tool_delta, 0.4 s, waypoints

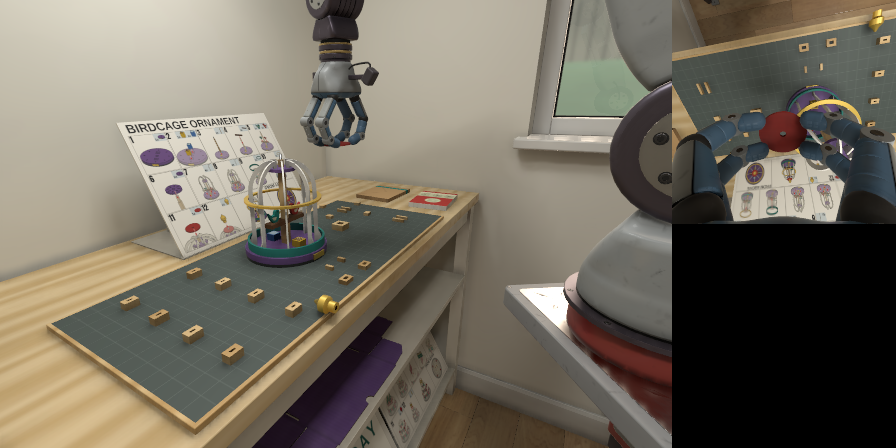R 0 90 719, -1 100 1, -65 0 -76, 33, tips 19 -25 130, 18 24 130, -18 24 130, -18 -25 130. Base. Camera 1105, -1 33 95, 100 2 0

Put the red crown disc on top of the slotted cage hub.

R458553451498499492486t500501499i500495499m500495498r500506498 B500500500
